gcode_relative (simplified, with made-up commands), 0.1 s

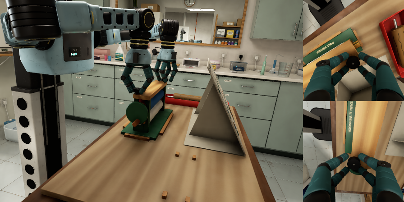R 437 -130 182, 0 1 -100, 99 12 0, 21, tips 19 -18 131, 19 19 131, -19 18 131, -19 -18 131. L 476 131 181, 0 0 -100, 50 86 0, 21, tips 19 19 131, 19 -18 131, -19 -18 131, -19 19 131. Base. Camera 666 -779 340, -25 93 -28, 96 28 6

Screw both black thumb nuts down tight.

T1 G91 G1 X0.3 Y0.0 Z-0.4 A0.1 B-0.2 C11.9 S11.4
T1 M100 (thumb) 0.0 1.5 0.0
T1 M100 (index) 0.0 -1.5 0.0
T1 M100 (middle) 0.0 -1.5 0.0
T1 M100 (ring) 0.0 1.5 0.0
T2 G91 G1 X0.0 Y0.0 Z0.0 A0.0 B0.0 C11.7 S10.4
T2 M100 (thumb) 0.0 -1.5 0.0
T2 M100 (index) 0.0 1.5 0.0
T2 M100 (middle) 0.0 1.6 0.0
T2 M100 (ring) 0.0 -1.5 0.0
